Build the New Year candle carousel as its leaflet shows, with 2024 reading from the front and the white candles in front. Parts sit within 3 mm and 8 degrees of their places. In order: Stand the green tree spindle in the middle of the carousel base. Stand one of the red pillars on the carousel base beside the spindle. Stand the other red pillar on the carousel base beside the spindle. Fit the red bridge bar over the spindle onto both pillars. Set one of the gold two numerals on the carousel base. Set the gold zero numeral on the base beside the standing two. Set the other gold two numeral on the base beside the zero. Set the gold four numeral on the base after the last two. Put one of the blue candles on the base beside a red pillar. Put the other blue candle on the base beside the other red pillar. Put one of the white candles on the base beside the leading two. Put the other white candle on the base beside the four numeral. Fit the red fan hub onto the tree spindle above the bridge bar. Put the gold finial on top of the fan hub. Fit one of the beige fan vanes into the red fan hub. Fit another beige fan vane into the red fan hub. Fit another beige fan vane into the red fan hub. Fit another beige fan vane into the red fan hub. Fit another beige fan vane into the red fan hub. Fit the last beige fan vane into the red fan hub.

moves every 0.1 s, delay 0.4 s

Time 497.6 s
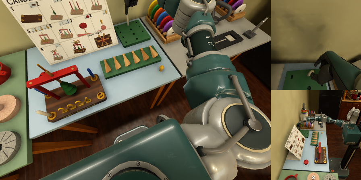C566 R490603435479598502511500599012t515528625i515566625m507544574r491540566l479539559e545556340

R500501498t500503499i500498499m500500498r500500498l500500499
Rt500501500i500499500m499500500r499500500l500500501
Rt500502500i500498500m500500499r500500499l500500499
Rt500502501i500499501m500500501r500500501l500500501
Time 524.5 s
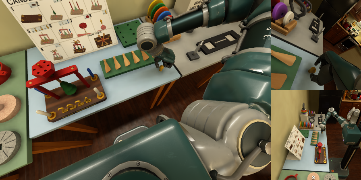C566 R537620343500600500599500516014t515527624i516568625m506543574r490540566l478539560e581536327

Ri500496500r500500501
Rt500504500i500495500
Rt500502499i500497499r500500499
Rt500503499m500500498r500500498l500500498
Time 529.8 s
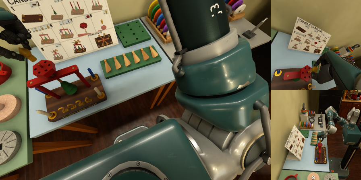C566 R425556307498600501511500599008t515530624i515564625m506544570r490541562l479540556e500499310

R500505499
R500504499
R500504499e498507505
Re498507505
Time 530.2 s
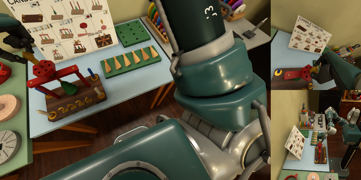C566 R425560307500600500511500599008t515530624i515564625m506544570r490541562l479540556e499500310

hold
hold
hold
hold
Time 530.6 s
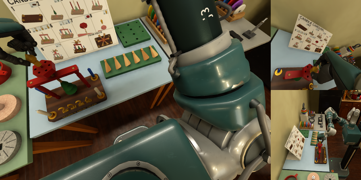C566 R425562307499600501511500599008t515530624i515564625m506544570r490541562l479540556e498502311

R501503499
R501506499
R501507499
R500506499
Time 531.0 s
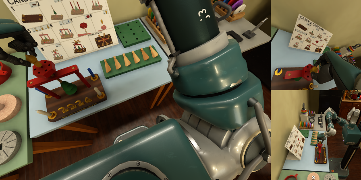C566 R425562307499600500511500599008t515530624i515564625m506544570r490541562l479540556e498502311

R500504499
hold
hold
Rt500502500i500498500
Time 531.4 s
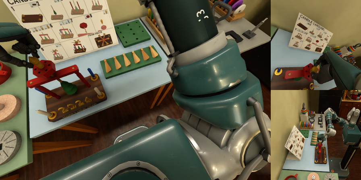C566 R425565307499600500511500599008t515530624i515564625m506544570r490541562l479540556e498503312

Rt501500500i500499500
Rt500499500i500501500
Rt500498500i500502500
Rt500498500i500503500
Rt500497500i500503500
Rt500496500i500503500m500500502r500500501l500500501
Rr500500502l500500502
Rm500500502r500499503
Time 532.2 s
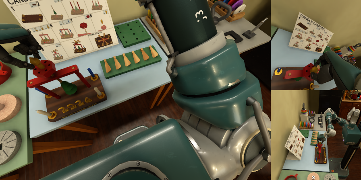C566 R425565307499600500511500599012t515528625i515566626m506544570r490541562l479540556e498504312

Ri500501500m500500502r500500502
Rm500500502r500500502l500500501
Rm500500502
hold
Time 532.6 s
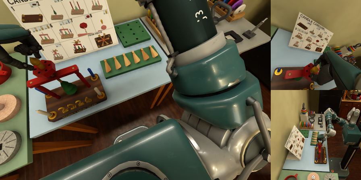C566 R425565307499600500511500599017t515524624i515569626m506543572r490540564l478540558e498504312

Rl501499501
hold
R500495499
R500488499
R502478502500502500500t500501500i500497500
R506469507500505500500t500504499i500496499m500500499r500500499l500500499
R514472518500512500500t500503500i500498500m500500501r500499500l500500501
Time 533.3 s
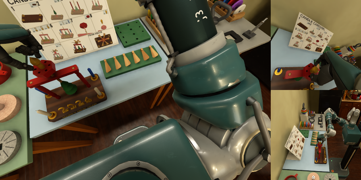C566 R425564307500600500511500599017t515524624i515570626m506543574r490541566l479539560e498503312

R524483531500521499500t500502500i500498500m500500501l500501500
R532497542500529499500t500502500i500497500m500500499r500500499l500500499e517497507
R536506548500532500500t500501500i500499500m500501500r499500500l500499500e518499509
R537518550501534500500t500503499i500497499m500500499r500500499l500500499e516507515
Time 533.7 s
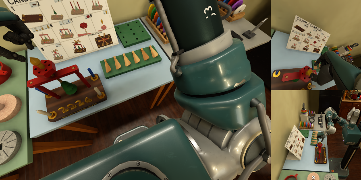C566 R429553312499600500522500597013t515527624i515567625m507543574r490540566l479539560e501500312

R537534550501534499500t500500501i499500500m500500501r500500501l500500501e513518522
R536546549500533499500t500499500e510526525
R535552547500532499500t500499500e510530525
R531553540501528500500
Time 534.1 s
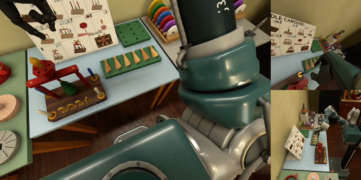C566 R443558332499600500564500577010t515529624i516565625m507544573r490540565l479539559e508500316

R523553528501521500500
R513552516501512500500
R505553505
R500553499e491526508
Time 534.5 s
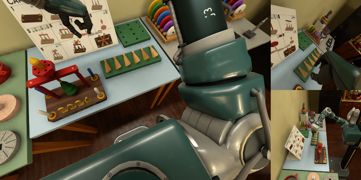C566 R457579351500600500590501544011t515528624i515566625m507543574r490540566l478539560e512512325

R499552498500500500500e489526506
R499544498
R500532499
R500518498
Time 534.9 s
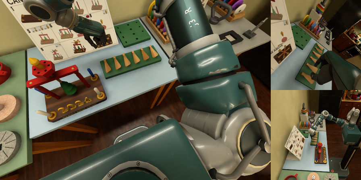C566 R459602354500600500593500537011t515528624i515566625m507543574r490540566l478539560e511524331

hold
hold
R499499499
hold
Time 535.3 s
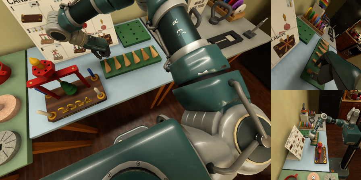C566 R460613354500600500593500537011t515528624i515566625m507543574r490540566l478539560e509531333

hold
hold
hold
hold
R499499499
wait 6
